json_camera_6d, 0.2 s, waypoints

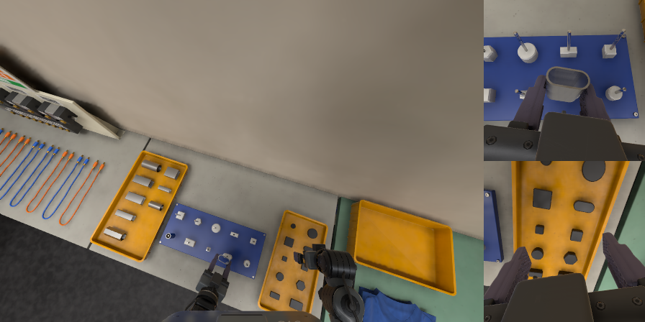R 250 348 688, 0 36 93, 100 0 0, 94. L -76 386 721, 23 -35 91, 88 47 -4, 45. Base. Head 0 69. Camera 940, 0 -36 -93
{"right": {"position": [0.250, 0.348, 0.688], "rotation": [-0.001, -0.933, 0.361, 1.000, -0.001, 0.001], "gripper": 0.094}, "left": {"position": [-0.076, 0.386, 0.721], "rotation": [0.412, -0.810, -0.416, 0.881, 0.470, -0.043], "gripper": 0.045}, "base": [0.000, 0.000, 0.000], "head": [-0.001, 1.201]}

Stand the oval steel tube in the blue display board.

{"right": {"position": [0.249, 0.348, 0.688], "rotation": [-0.001, -0.933, 0.361, 1.000, 0.000, 0.001], "gripper": 0.094}, "left": {"position": [-0.066, 0.388, 0.724], "rotation": [0.278, -0.825, -0.492, 0.928, 0.363, -0.085], "gripper": 0.036}, "base": [0.000, 0.000, -0.001], "head": [-0.001, 1.201]}
